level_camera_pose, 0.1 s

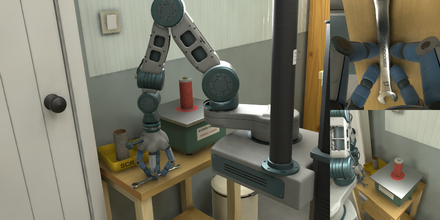R -73 549 1018, 0 100 0, 10 0 100, 31, tips 0 -25 157, 24 0 157, 0 25 157, -24 0 157. Camera 566, -2 30 95, 100 8 0
R482637504500600500510500600031t500500500i500500500m500500500r500500500

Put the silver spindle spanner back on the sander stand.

R482636505500600500510500600037t500496501i504500501m500503501r496500501
